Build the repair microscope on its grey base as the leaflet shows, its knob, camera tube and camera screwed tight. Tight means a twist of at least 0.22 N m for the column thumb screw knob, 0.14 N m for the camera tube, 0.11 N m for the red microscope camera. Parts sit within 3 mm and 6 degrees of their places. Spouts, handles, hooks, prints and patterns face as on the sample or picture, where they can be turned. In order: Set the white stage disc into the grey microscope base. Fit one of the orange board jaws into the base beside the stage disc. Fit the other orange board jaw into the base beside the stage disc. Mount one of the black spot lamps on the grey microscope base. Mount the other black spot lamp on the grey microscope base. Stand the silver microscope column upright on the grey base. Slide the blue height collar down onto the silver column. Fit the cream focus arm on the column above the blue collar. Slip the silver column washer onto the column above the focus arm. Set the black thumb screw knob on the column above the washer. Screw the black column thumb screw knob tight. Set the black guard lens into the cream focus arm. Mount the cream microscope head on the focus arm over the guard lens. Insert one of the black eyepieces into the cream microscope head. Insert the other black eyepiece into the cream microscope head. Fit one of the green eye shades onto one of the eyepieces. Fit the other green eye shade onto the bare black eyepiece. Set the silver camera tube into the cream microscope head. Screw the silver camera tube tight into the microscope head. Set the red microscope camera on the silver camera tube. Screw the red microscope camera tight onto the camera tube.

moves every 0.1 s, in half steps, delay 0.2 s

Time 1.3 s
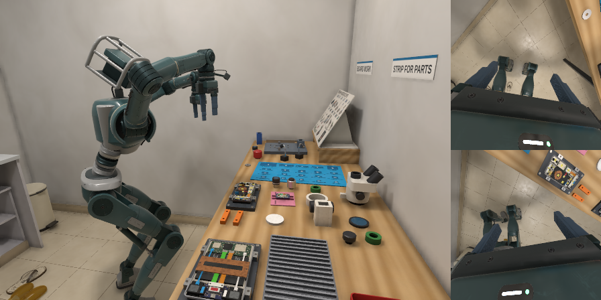C517 R484543521500600501544500410110e440505462 L465562601501600500545499410110e415520656

hold
B501499497
B505498491
B509495481
B514492471
B519489462
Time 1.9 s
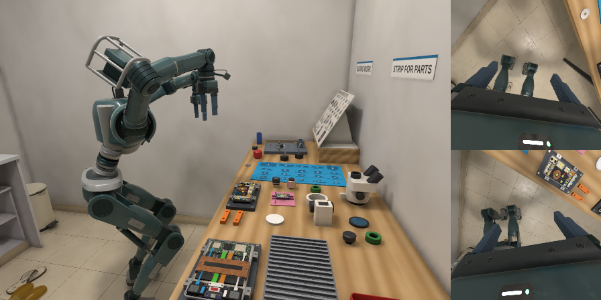C517 R484543519500600501543500410110e439505461 L467562599501600500543499410110e417520656

B523487454
B526485446
B529482438
B532480432
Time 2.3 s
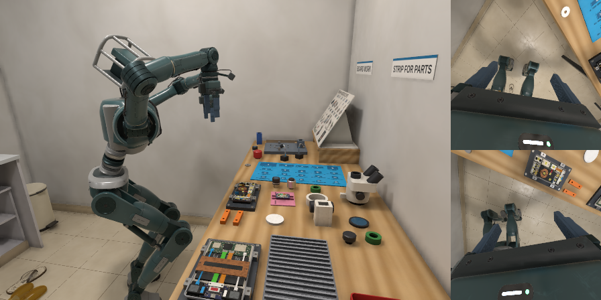C517 R489543505500600500532500405110e437505453 L481562587501600499532499405110e435520649

B535479427
B537478423
B539476419
B539475417
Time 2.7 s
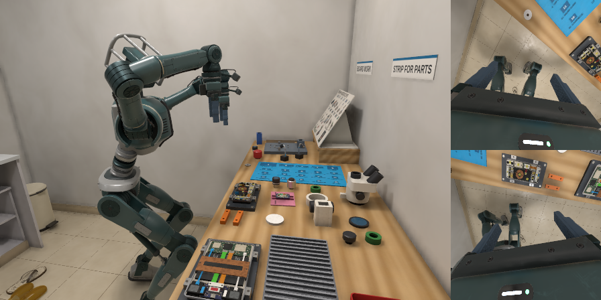C517 R491543480500600500512500401110e430505440 L500562562500600499512499401110e467520633

B539475416
B539475416
B539476417
B538477420
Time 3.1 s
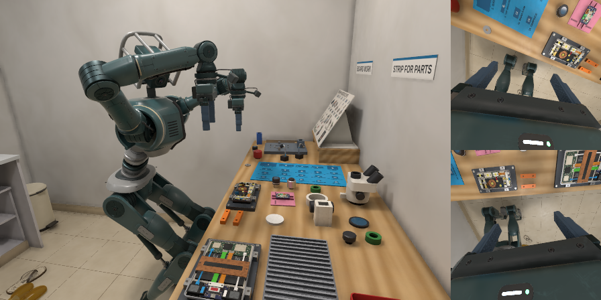C517 R487543450501600500487500401110e419505427 L516562527500600499488499401110e501520605

B536478424
B534479429
B531481434
B528483441
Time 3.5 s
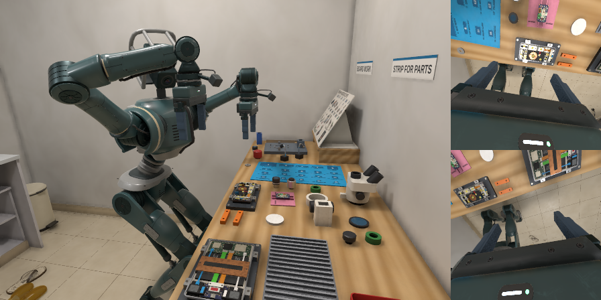C517 R477543423501600500465501406110e405505416 L523562492500600499465499406110e526520570

B525485448
B521488456
B517490465
B513493475
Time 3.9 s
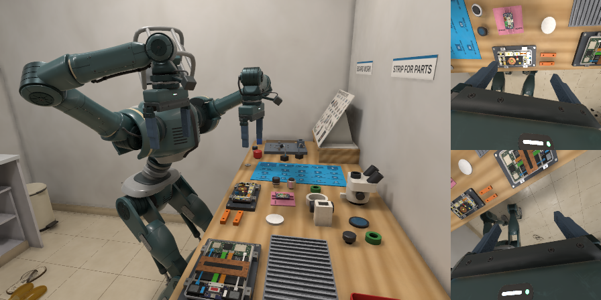C517 R466543406501600500449501414110e393505410 L522562465500600499450499413110e540520541

B508496484
hold
hold
hold
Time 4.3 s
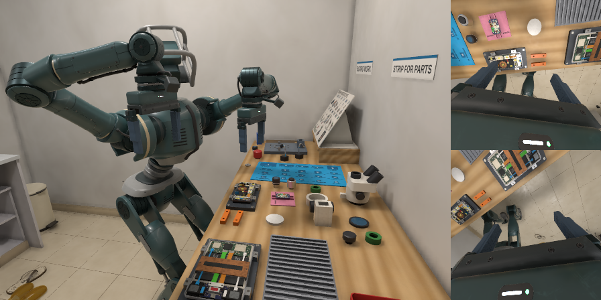C517 R461543399501600500444501417110e387505409 L521562455500600499444500417110e544520526

hold
hold
hold
L505518495500496500475
L514540487500492500500
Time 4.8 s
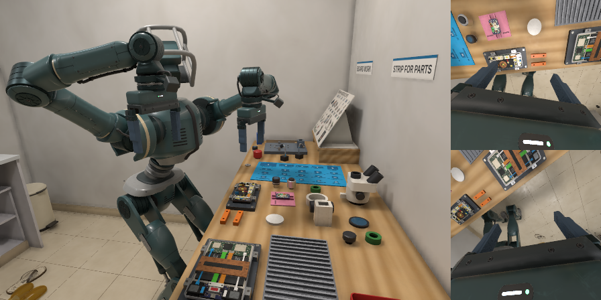C517 R461543400501600500444500417110e387505409 L521562455500600499444499417110e544520526

L520566479500486500500
L525582474500482500500
L527590472500482500500
L528592470500482500500
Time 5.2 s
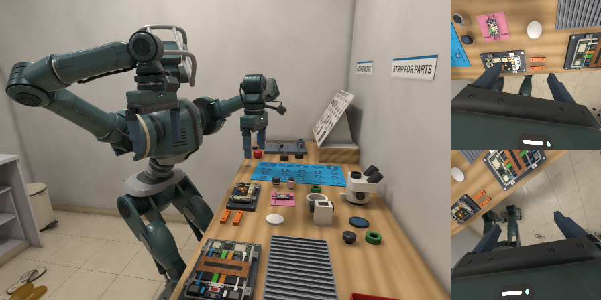C517 R461543400501600500444500417110e387505409 L524570453500600499449499414090e545524525

L528592470500480500500
L528590470500480500500
L527588472500482500500
L525584474500482498500
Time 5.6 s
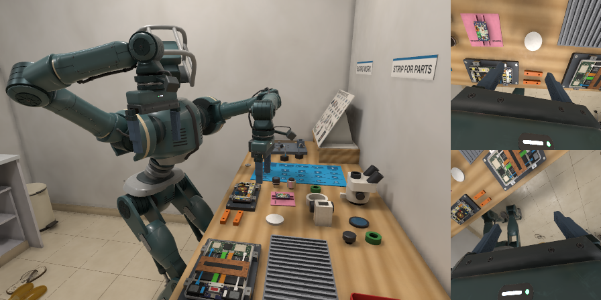C517 R461543399501600500444500417110e387505409 L530589447500600500462500408085e546534520

L520564479500486498500
L513540485500492500500
L507520492500496500500
L504512497
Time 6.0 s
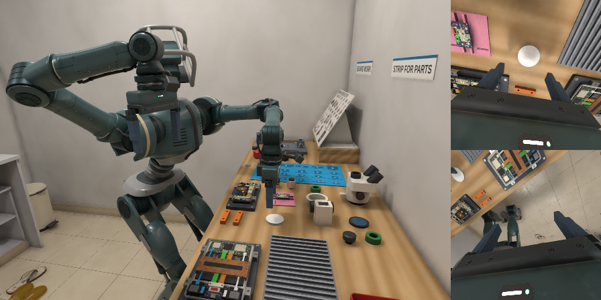C517 R461543399501600500444500417110e387505409 L535606441500600500474500404085e545544515

L502504500498498498500
L502502500
hold
hold
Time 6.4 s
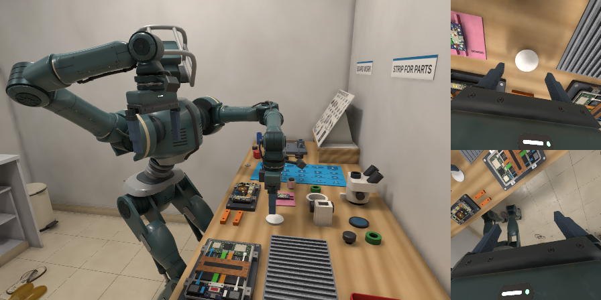C517 R461543399501600500444500417110e387505409 L536609440500600500476500403085e544546515

hold
L504520497502500502500
L509538496
L507550496
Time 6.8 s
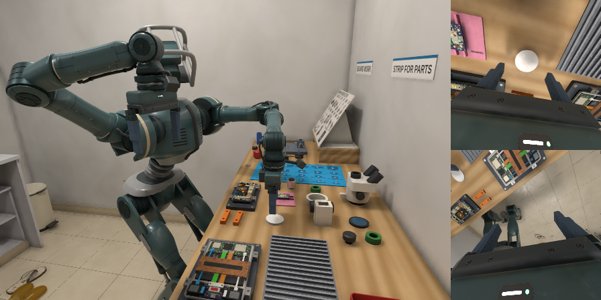C517 R461543400501600500444500417110e387505409 L536610440500600500476500403085e544545515

L504548497
L500540500
L500528500
L500514500
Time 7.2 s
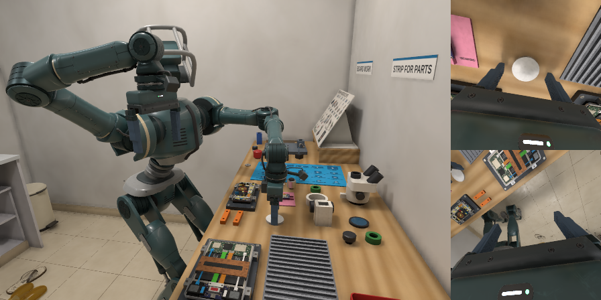C517 R461543400501600500444500417110e387505409 L537620440500600501476501403085e543551513

hold
hold
L500500500500500500460
L500500500500500500460
L500500500500500500460
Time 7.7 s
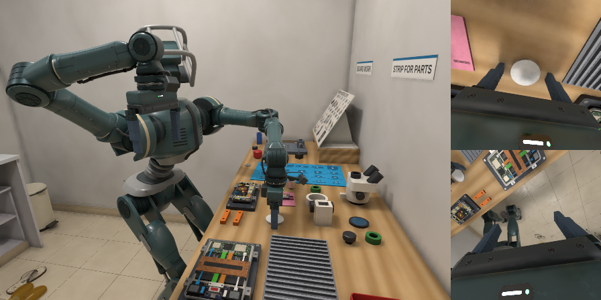C517 R461543399501600500444500417110e387505409 L537622440500600501476500403085e543553513

L500500500500500500460
L500500500500500500460
L500500500500500500460
L500500500500500500490
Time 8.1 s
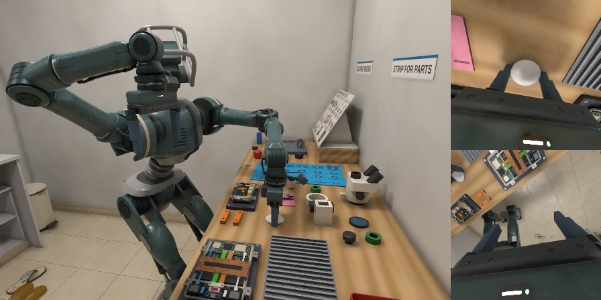C517 R461543399501600500444500417110e387505409 L537622440500600500476500403058e543553513

L500500500500500500490
L500500500500500500490
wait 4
L500480500e503482504
L500456502e503470505
L502428500500498500500e501456506
L500410500500496500500e501454506
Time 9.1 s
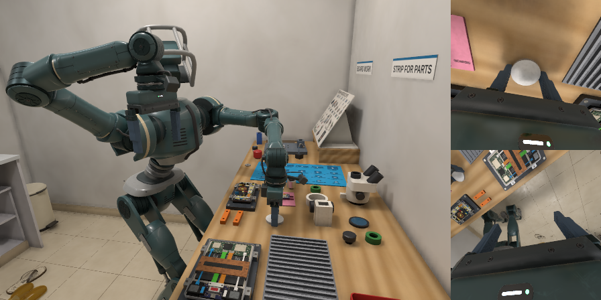C517 R461543399501600500444500417110e387505409 L537621440500600500476500403058e543552513

L500394500500492500500e499448506
L501390506500490500500e498442509
L505398523500488500500
L512408547500490500500
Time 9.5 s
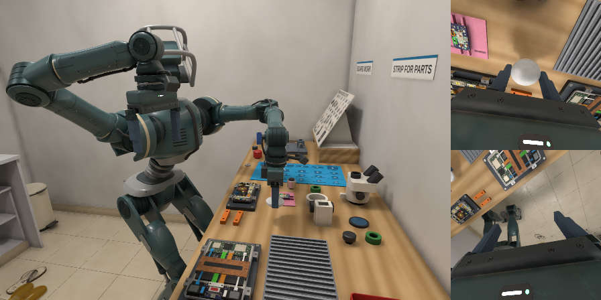C517 R461543399501600500444500417110e387505409 L537603440500600500479500402058e544542514

L518434576500490502500
L522462597502488502500
L524482607502488500500
L523492610500490500500
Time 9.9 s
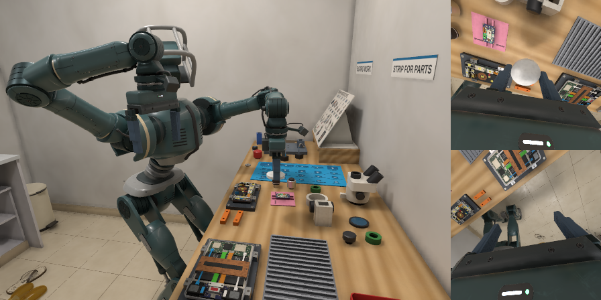C517 R461543399501600500444500417110e387505409 L540584449500600500487500401058e547531524

L523498610500490502500
L525500611502488502500
L525502611502488502500e511504610
L525502611502490500500e503506612
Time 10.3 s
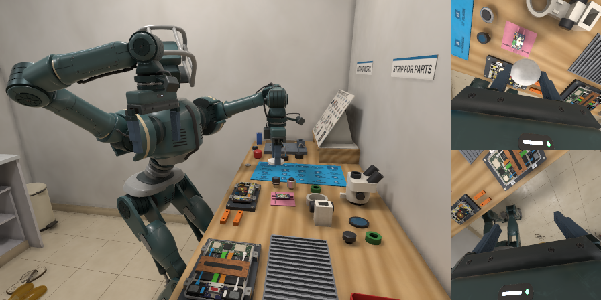C517 R461543400501600500444500417110e387505409 L544581472500600499495499400058e554530547

L525502611500490500500e495512611
L525502609500490500500e486514611
L523500610502488502500
L523500610502488502500
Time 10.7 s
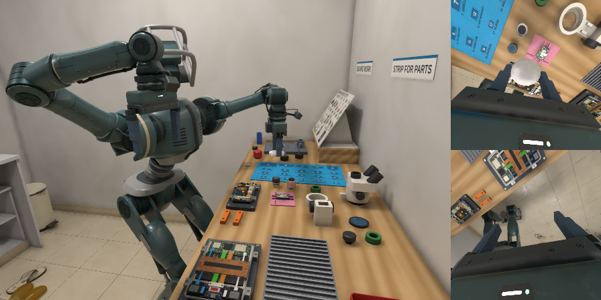C517 R461543399501600500444500417110e387505409 L549581495500600500503500400058e555532570

L525500609502490500500
L525500611500490500500
L525500609500490500500
L525500609500488500500
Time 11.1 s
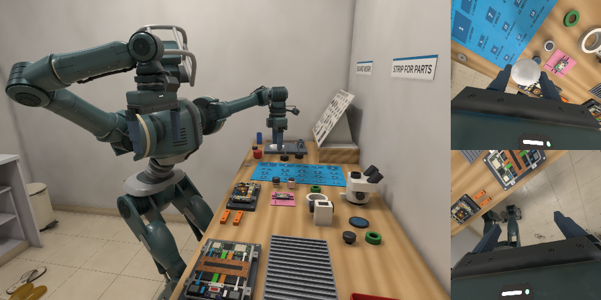C517 R461543399501600500444500417110e387505409 L554582518500600500511500401058e549537593

L525500609502488500500
L525500609502490502500
L525500609502490502500
L525500609502488500500
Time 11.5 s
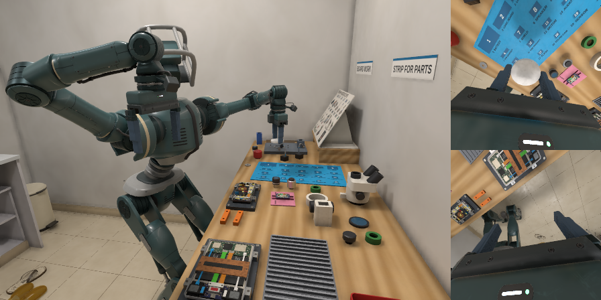C517 R461543399501600500444500417110e387505409 L559582542500600499519499402058e537544612

L525500609502488500500
L525500609500490500500e444534534
L525500609500490500500e451534529
L524500607500490500500e456528524
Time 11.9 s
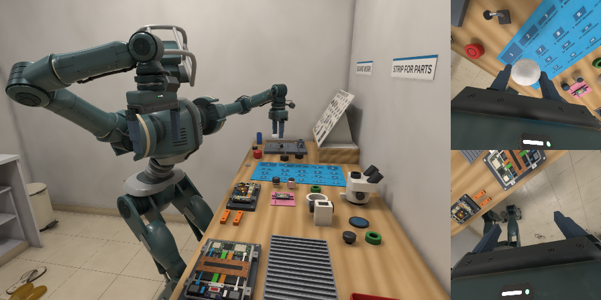C517 R461543400501600500444500417110e387505409 L564582565499600500527500404058e524551623

L524500607502488500500e456508524
L525500609502488500500e459492521
L525500609502490500500e465482518
L527500609500490500500e470476514
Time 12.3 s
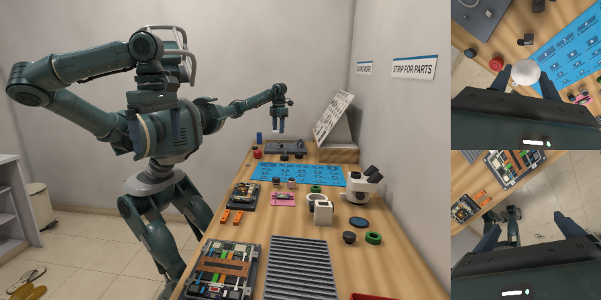C517 R461543400501600500444500417110e387505409 L569582588499600499534500406058e513557629

Re500500500 L527502609502488500500e474470512
Re498502500 L525504609502488498500e481464508
L524512607502490498500e489466504
L526522603500490498500e494470499
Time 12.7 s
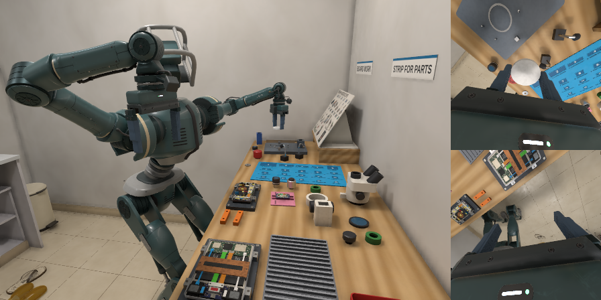C517 R461543400501600500444500417110e387505409 L574582612499600499542500409058e507552632

L522552585500490500500
L517578564502488500500
L511596534502488498500
L505604513502490498500
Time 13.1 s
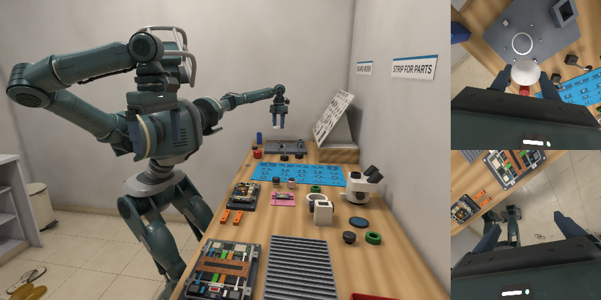C517 R461544400501600500444500417110e387506409 L578588633499600499549500413058e505546632

L500582502500492500500
L500554498
L500530498500498500500
L500516498500498500500
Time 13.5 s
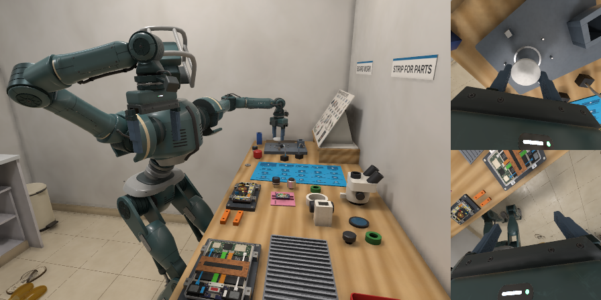C517 R461543400501600500444500417110e387505409 L580607638499600500555500416058e505547632

L500506500
L500504500
hold
hold
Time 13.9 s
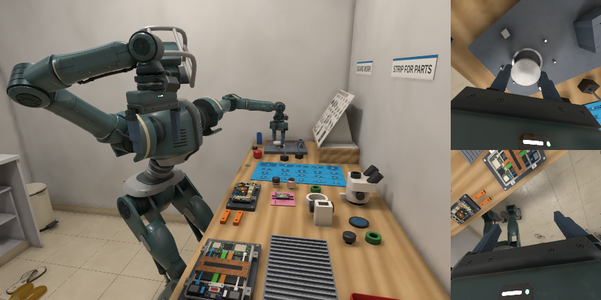C517 R461543400501600500444500417110e387505409 L580611638499600500556500417058e506547632

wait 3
L505506503
L509512504
L511514504502502498500
L509512504
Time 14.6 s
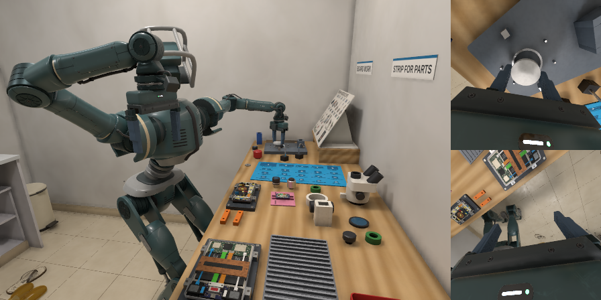C517 R461543399501600500444500417110e387505409 L580612638499600500556500417058e506547632

L505508503
hold
L502504500
L500506500
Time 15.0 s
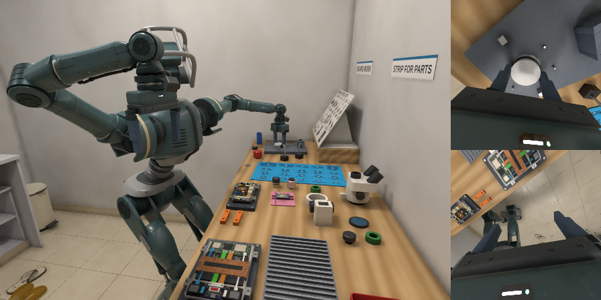C517 R461543400501600500444500417110e387505409 L582615639500600500556500417058e508547631

L500508500
L500508500
L500508500
L500508500
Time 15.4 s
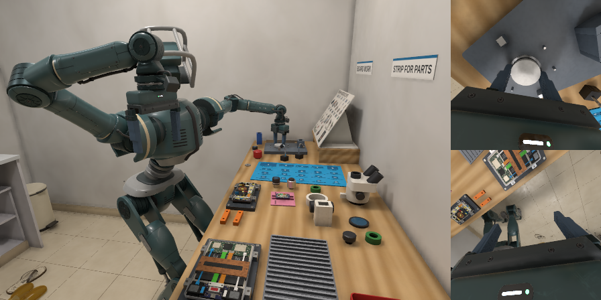C517 R461543400501600500444500417110e387505409 L582616639500600500556500417058e508547631

L500506500
hold
hold
L500500500500500500510
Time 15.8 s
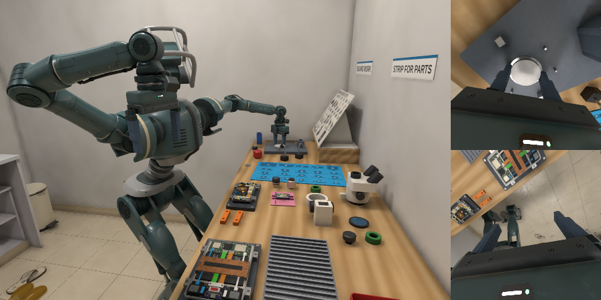C517 R461543399501600500444500417110e387505409 L582617638500600500556500417058e508547631

hold
hold
L500498500
hold
